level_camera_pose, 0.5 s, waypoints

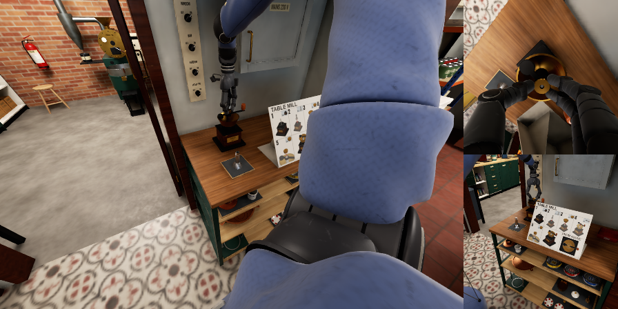R -20 358 789, -1 100 0, 34 0 94, 21, tips 0 -23 176, 15 21 178, -15 21 178. Base. Head -46 40. Camera 577, 0 65 76, 100 0 0
R495590447499600500534500594021t500500500i500500500m500500500 B500500500 E500500

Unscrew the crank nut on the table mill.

R495589448499600500567500574035t500492500i500507500m500508501
